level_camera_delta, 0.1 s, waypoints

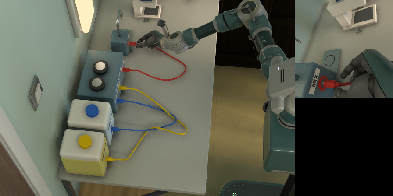R -108 1687 1344, -88 47 -5, 13 34 93, 10, tips 15 29 124, 15 65 126, 7 43 74, -10 39 68, -21 39 60. Base. Camera 1736, -4 85 53, 100 4 0

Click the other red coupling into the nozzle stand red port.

R499500500500500500499t500501500i500498500m500500499r500500499l500500500 B500500500
